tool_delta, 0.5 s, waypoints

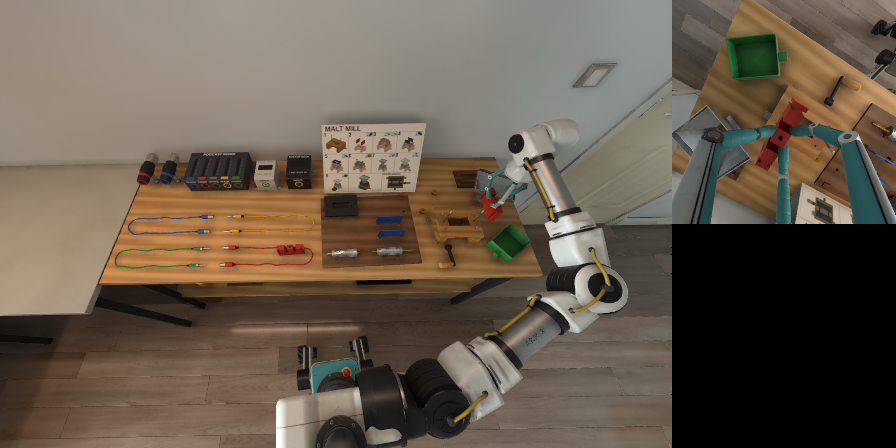R 550 754 493, 3 100 0, -100 3 -3, 21, tips 0 -18 200, 14 8 199, -15 7 199. Base. Camera 978, -1 88 47, 100 1 0

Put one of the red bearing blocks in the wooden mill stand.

R497501515500500500485t500515496i488489495m514488494 B500500500
